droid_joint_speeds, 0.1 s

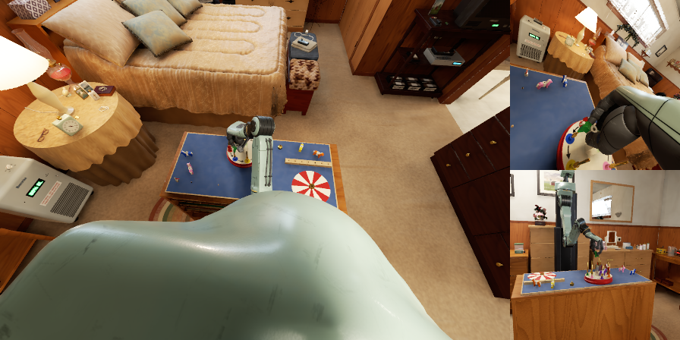R joints -20 14 113 28 -96 -34, 509 286 965, 3 7 -100, 41 91 7, 11, tips 20 41 149, 30 73 150, 8 70 150, -14 52 68. Torso joints 671. Base. Head 21 62. Camera 69 24 1636, 45 17 -88, 37 -93 0

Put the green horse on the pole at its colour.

[0.50, 0.52, -0.83, 0.65, -0.42, -1.15, 1.00, 0.000, 0.000, 0.000, 0.000, 0.000, 0.000, 0.000, 0.000, 0.000, 0.000, 0.000, 0.000, 0.000, 0.000, 0.000, 0.00, 0.00, 0.00]
